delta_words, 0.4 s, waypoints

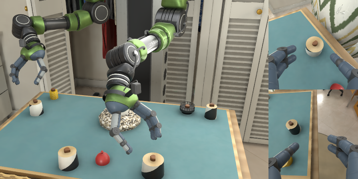R -397 406 931, -9 71 -70, -99 0 13, 62, tips 0 -40 146, 12 39 147, -12 39 147. L 18 414 572, 46 71 -53, -76 0 -65, 74, tips 0 46 146, 12 -45 147, -12 -45 147. Base. Camera 499, 0 43 90, 100 0 0

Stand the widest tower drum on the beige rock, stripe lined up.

R down 1 open 1t500500500i500500500m500500500 L right 10 down 18 near 14 open 1t500500500i500500500m500500500 B500500500
